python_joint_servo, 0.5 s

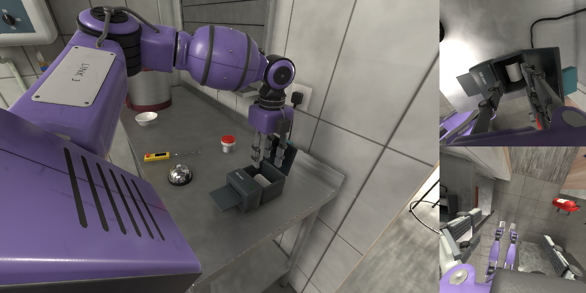R joints 147 50 -87 80 -64 97 -118, 608 10 325, 0 0 -100, 0 -100 0, 128. L joints -27 118 53 99 110 -76 -72, 532 401 136, 0 -3 -100, 100 -10 1, 47. Torso joints 347. Camera 173 76 490, 44 71 -56, 85 -53 0
right.servo_j([2.562, 0.873, -1.523, 1.399, -1.109, 1.688, -2.061])
right.gripper.move(0.128)
left.servo_j([-0.468, 2.053, 0.916, 1.723, 1.912, -1.330, -1.259])
left.gripper.move(0.047)
torso.move(0.347)

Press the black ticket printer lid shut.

left.servo_j([-0.365, 2.058, 0.970, 1.662, 1.956, -1.517, -1.610])
left.gripper.move(0.050)
